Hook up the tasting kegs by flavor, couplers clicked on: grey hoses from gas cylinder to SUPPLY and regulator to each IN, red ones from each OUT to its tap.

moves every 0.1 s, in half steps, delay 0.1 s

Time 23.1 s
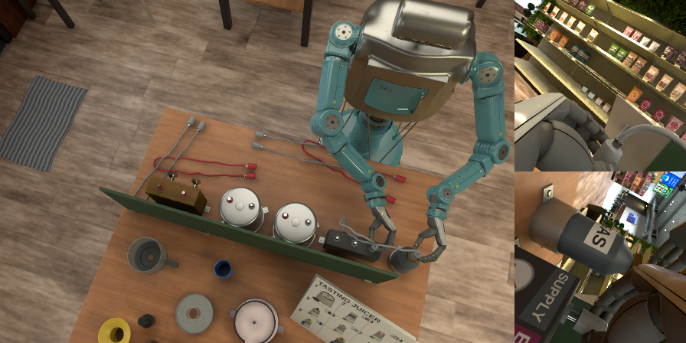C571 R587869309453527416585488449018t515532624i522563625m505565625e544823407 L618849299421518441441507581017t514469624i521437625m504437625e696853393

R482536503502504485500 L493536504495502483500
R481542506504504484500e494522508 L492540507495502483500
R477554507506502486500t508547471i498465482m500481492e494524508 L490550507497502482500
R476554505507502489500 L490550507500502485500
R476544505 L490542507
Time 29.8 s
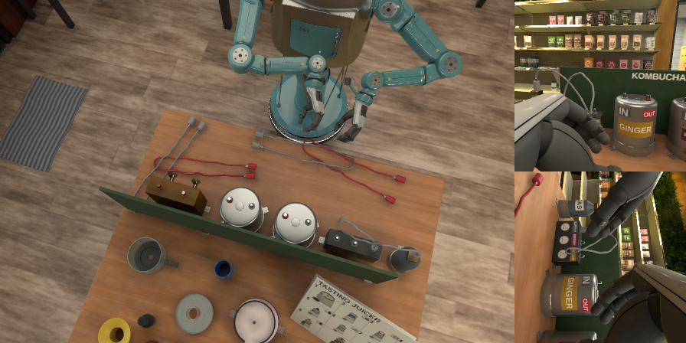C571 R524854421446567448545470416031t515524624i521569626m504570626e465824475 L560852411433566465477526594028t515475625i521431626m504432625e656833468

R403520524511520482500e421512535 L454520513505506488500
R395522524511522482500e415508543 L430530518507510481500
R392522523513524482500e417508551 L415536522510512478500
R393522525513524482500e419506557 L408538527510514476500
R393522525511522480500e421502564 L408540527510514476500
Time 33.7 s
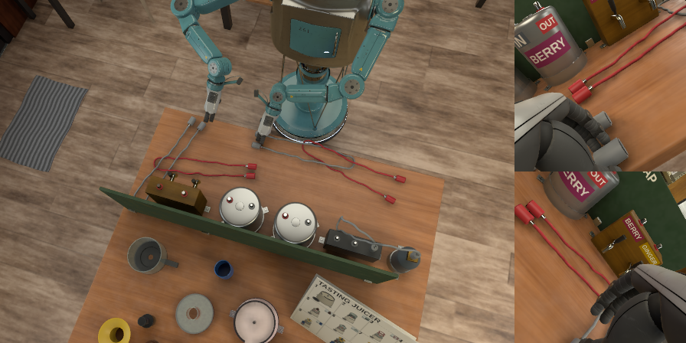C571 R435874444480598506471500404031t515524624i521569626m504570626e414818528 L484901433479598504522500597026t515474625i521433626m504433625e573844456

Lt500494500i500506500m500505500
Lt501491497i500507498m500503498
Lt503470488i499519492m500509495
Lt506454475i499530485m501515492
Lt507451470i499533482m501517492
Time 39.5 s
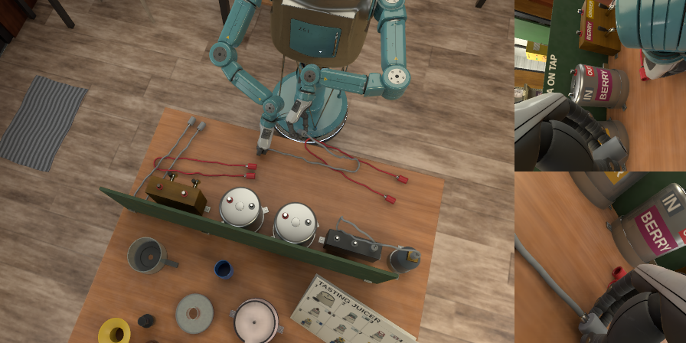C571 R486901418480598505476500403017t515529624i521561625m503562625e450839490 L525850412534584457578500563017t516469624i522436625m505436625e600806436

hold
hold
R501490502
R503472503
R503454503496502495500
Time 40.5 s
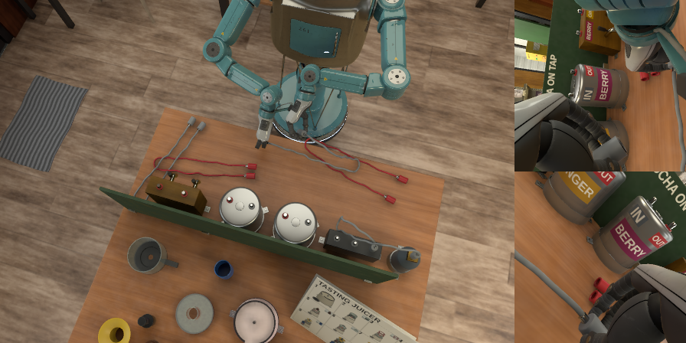C571 R488886419495600494468493406017t515529624i521561625m501561625e442837494 L525850412534584457578500563017t516469624i522436625m505436625e600806436

R507460504478514473500
R509460504480514473500
R507462504480514473500
R507462504479514471500
R509462504479514471500
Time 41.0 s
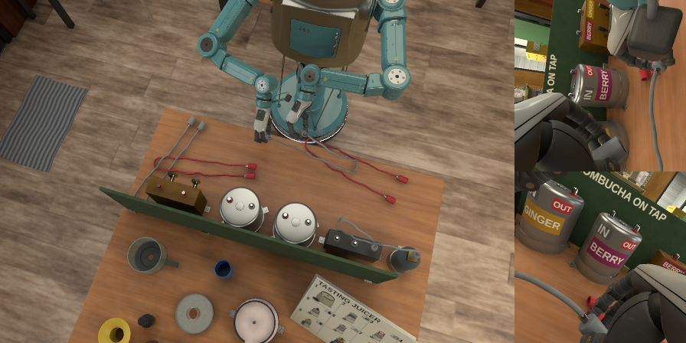C571 R491875419518595474453485413017t515529624i521561625m501561625e437840501 L525850412534584457578500563017t516469624i522436625m505436625e600806436

R511462503478514473500e492512521
R511464503478514473500e493512519 L504498499495504497500t508453472i498535481
R511464503480514473500 L510494499488508493500
R511464503480514473500 L516492497481512491500
R513462502477514471500 L522490496473516487500
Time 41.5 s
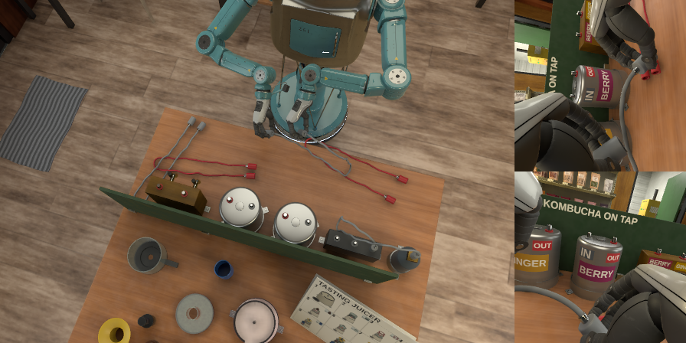C571 R495865419536580453438483423017t515529624i521561625m501561625e436844506 L526849411534580451581502559017t518469624i521436625m505437625e602805435

R515464502477514471500 L526490497471518486500
R515466502480514473500 L526490497468518484500
R515466502480514473500 L528488496468518484500
R515466502477514471500t506549471m504481491e519524509 L528488496468518484500e523484502
R515466502477514471500 L528490496469518486500e526484503
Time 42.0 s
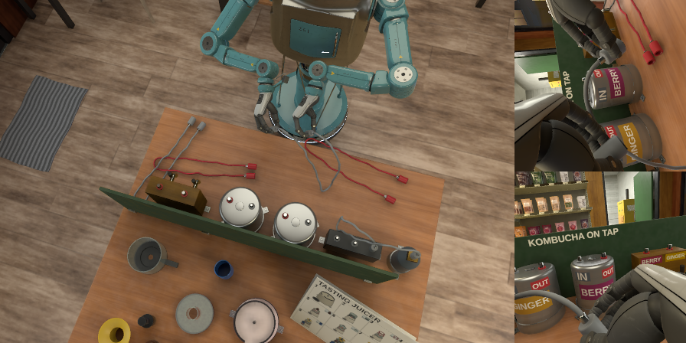C571 R499854419547558433425487436017t515529624i521561625m502561625e440851510 L533846409533558426590505544017t519469624i521436625m505438625e608802436

R517466501478514473500 L526490495471518486500t503453472m500515493
R517466501478514473500m497482491 L527490494470518484500
R518466499478514473500 L527490494468518484500
R516470499480512475500t513548472i497469483m497479490 L524492495471516487500
R513476501484510480500 L520494496478512490500
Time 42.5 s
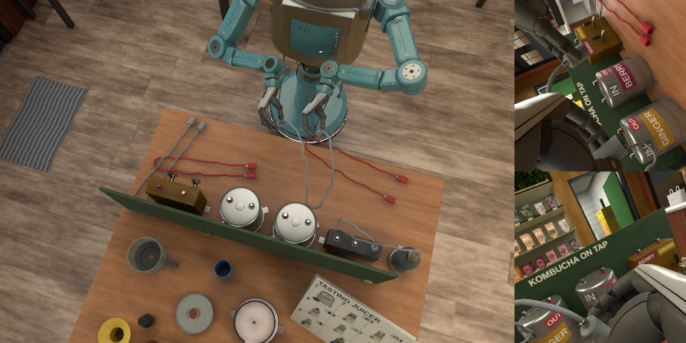C571 R504844418548530418415495448017t508530623i522560625m504564626e449859511 L540842407525530408596502527017t519469624i521436625m505438625e616800437

R508484500490506486500 L513496496485508492500
Rt514549471m502478489 L506496498
hold
hold
Rt513549471m495480490 Lt502453472
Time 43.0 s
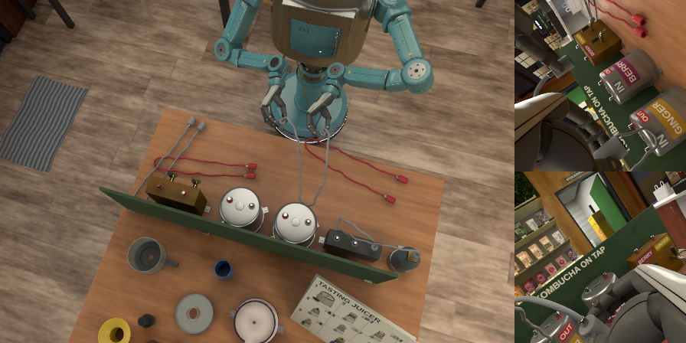C571 R505841418547521415413500451017t511529624i522560625m510563626e452860511 L542841407521521405598500522017t519469624i521436625m505438625e619799437

hold
hold
Rt514549470i498468482
B503503500
Lm499518492 B511510500
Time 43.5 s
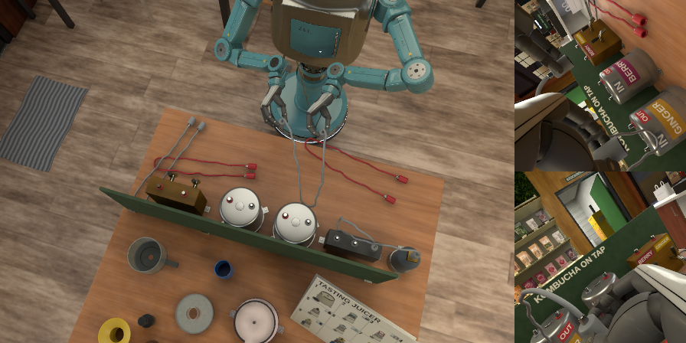C571 R505841418547521415413499451017t517529624i520561625m503560625e452860511 L542841406522521405598500522017t515469624i521437625m505436625e619799437

Rt506550470m502485493 L501502498 B521519500
B531527499
B538534499
Rt501549470i500465481m501487493 B543538499
B545540499
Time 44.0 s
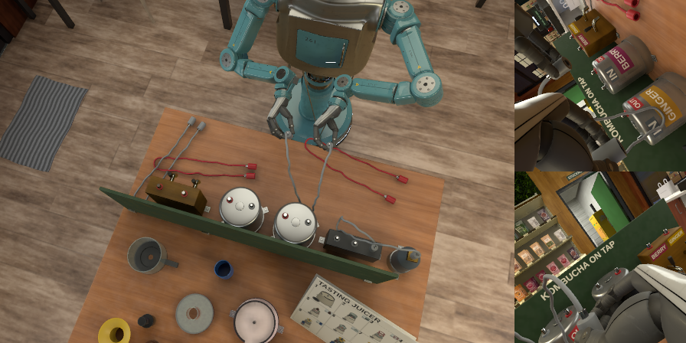C571 R513841400547521415413499451016t522529624i520562625m505558624e462860490 L551841388522521405598500522017t514469624i521437625m503436625e629799416

B543539499
Rt500549470 B539535500
B533529500
B526522499
Rt500549471 B516514499
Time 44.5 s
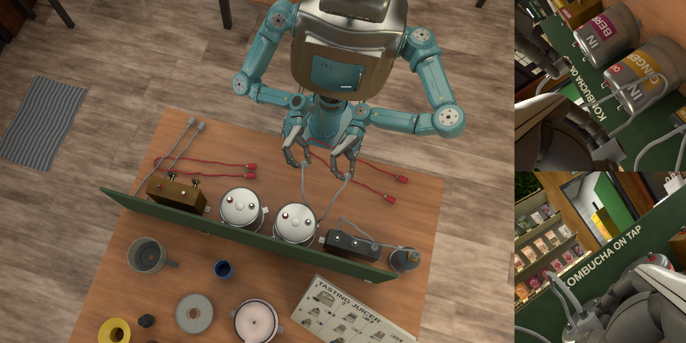C571 R526841373547522414412499452016t521529624i520562625m506559624e474860466 L563841362521521405598500522017t514469624i521437625m503436625e640799391

hold
hold
hold
hold
Rt503549471i499466481
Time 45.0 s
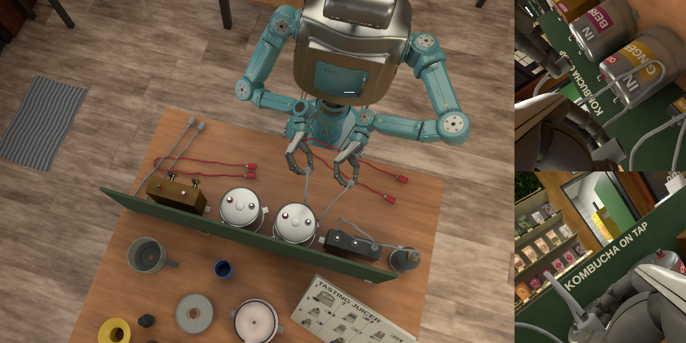C571 R527841371547521414412499452017t517529624i520562625m506561625e474860464 L564841359521521404598500522017t514469624i521437625m503436625e641799389

hold
hold
Rt507548472m499481491
hold
Rt512547473i498467482m499478490
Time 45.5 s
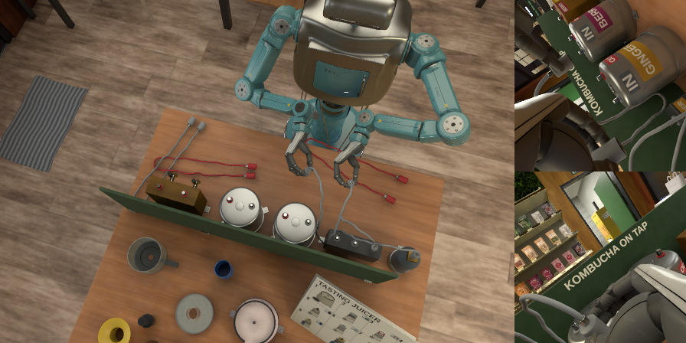C571 R527841371547521414412499452017t509531623i521561625m505564626e475860464 L564841359521521405598500522017t514469624i521437625m503436625e641799389

hold
hold
hold
hold
R499500496 L499502496
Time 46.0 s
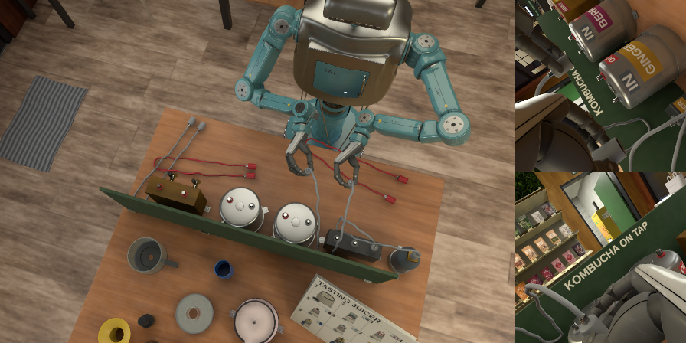C571 R527841371547521414412499452017t513529624i521561625m500561625e475860464 L565841359521521405598500522017t514469624i521437625m503436625e641799389

R494500481 L494510481
R487498462498500499500 L489522462498500501500
R481500441 L482534441497500503500
R477500430497500497500e501480468 L477540428497500503500e480522495
R475498424497500497500e502478464 L475542424497500503500e474520495
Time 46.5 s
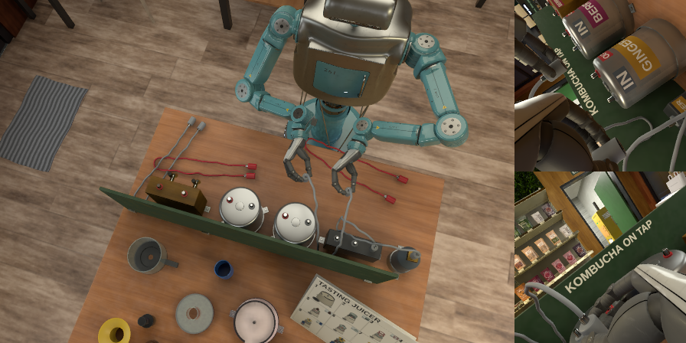C571 R524841361547520414412500452017t514529624i521561625m500561625e475858459 L562846349521520404598501522017t514469624i521437625m503436625e638803389

R476496426497500497500e506478465 L477544423t508454473i499535481m502519491e470524496
R480498439e509482472 L477544421496500501500e468528497
R485498455498500499500e508486479 L477542423497500503500e465530500
R491500476e505494488 L481536437
L486526454499500502500
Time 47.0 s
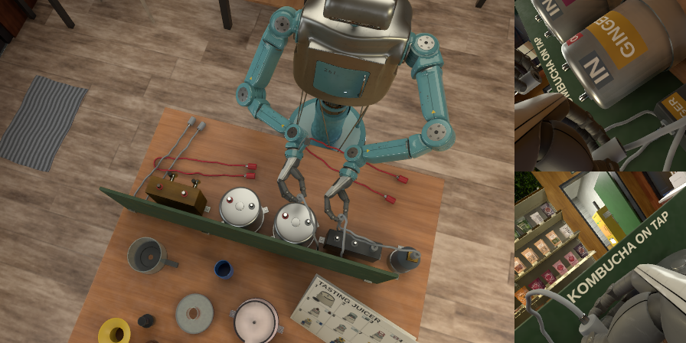C571 R519840345548517414413500452017t514529624i521561625m500561625e477854453 L556857328522517404597504523017t515469624i521437625m503437625e629811388

R500500500 L493514475
hold
hold
hold
hold
L490486515
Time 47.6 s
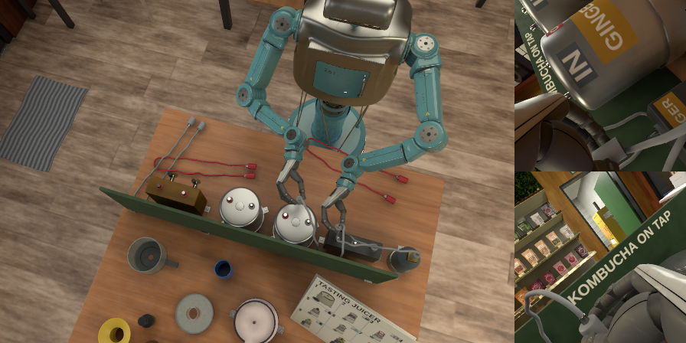C571 R519840344548517414412500452017t514529624i521561625m500561625e477854453 L554860324522517404597505523017t515469624i521437625m503437625e628812388

L479472527
Rt507549471m505480489 L471468521
L468472505
R500500500 L474480483
L487492464t508450469i499536481m502520491e481492499
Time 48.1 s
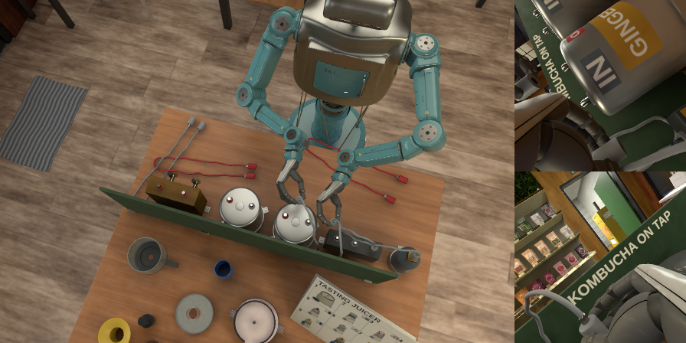C571 R519840345548517414412500452017t514529624i521561625m499561625e477854453 L548853327522517404597505523017t515469624i521437625m503437625e624810388

L512510463
L530522474
L540530486
L536530496
L521520500
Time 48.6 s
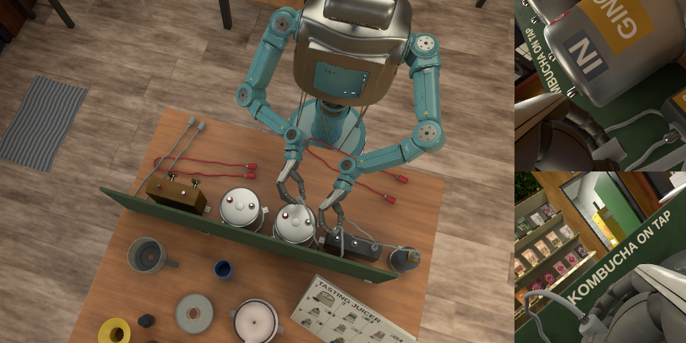C571 R519840345548517414412500452017t514529624i521561625m500561625e477854453 L553858321522517404597505523017t515469624i520437625m502437625e627812388

hold
hold
hold
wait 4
R514502475
R527504450 L499502498502500499500
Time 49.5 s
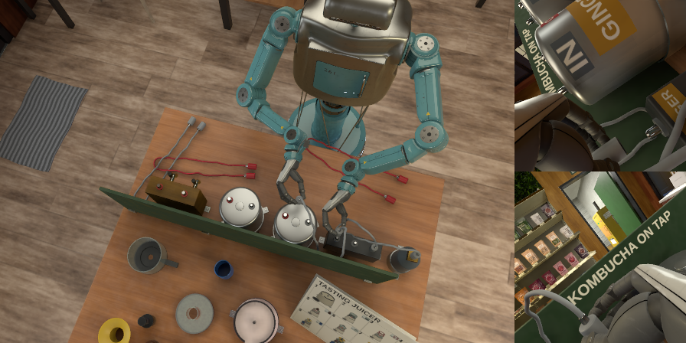C571 R519840345548517414412500452017t514529624i521561625m500561625e477854453 L555859321522517404597505523017t515469624i520437625m502438625e628813388

R537510435502502499500i499466481m505479489 L503512489511500495500
R535518435e553480455 L505520482519500492500
R526524453m502481490 L504524486519502492500
R514526475i499467482m496484493 L503524495513502494500
R505522490 L500520500506500498500
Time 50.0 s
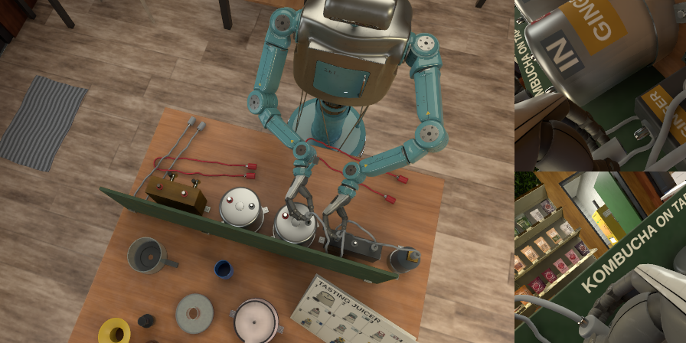C571 R527844330547517413412501452017t509529623i521559625m508563625e489850443 L555863318522526406597498522017t516469624i520437625m502438625e627811388

R501518498t514548472i499468482m500479489 L500518500
R500516500 L500516500
R500516500t515548472m502477489 L500516500
R498510501
R498504501 L500504500
